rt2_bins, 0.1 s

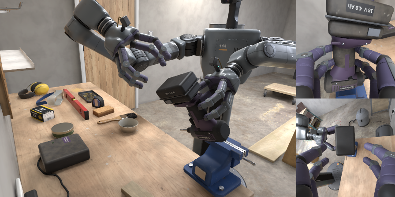R 715 -341 377, 13 78 -61, 76 -48 -44, 99, tips 22 -59 175, 22 59 176, -22 60 175, -22 -60 176. L 731 -198 264, 63 -60 -50, -76 -60 -25, 50, tips 22 30 176, 22 -39 175, -22 -36 175, -22 34 175. Camera 1330 -251 518, -92 -15 -36, -17 98 2

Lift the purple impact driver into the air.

0 128 128 128 128 128 128 88 128 128 128 128 128 128 128 128 128 128 128 128 128 128 129 128 128 128 195 128 128 128 128 128 128 128 128 128 128 128 128
